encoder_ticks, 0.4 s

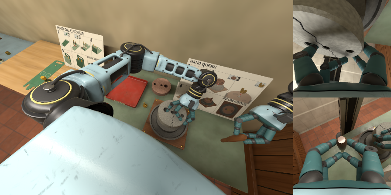R joints 84 46 -91 86 -53 112 151, 375 -203 252, -73 19 -66, 25 97 0, 20, tips 19 -19 130, 19 17 130, -19 6 127, -19 -6 127. L joints 77 16 -94 85 -67 95 -4, 335 11 162, -61 -1 -80, 25 -95 -18, 91, tips 19 48 133, 19 -60 129, -19 8 118, -19 36 132. Torso joints 743. Base. Head 37 60. Camera 110 39 646, 40 31 -86, 60 -80 0
3003,2574,1018,3021,1446,3326,3764,20,19,-19,130,19,17,130,-19,6,127,-19,-6,127,2926,2233,983,3011,1286,3126,2006,91,19,48,133,19,-60,129,-19,8,118,-19,36,132,743,0,0,2048,2470,2726

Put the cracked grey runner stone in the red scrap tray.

3004,2575,1018,3024,1446,3325,3765,5,19,-6,126,20,0,123,-19,0,124,-19,0,124,2968,2360,984,3121,1290,3200,1948,77,19,21,131,19,3,118,-19,7,118,-19,-1,120,742,0,0,2048,2468,2727
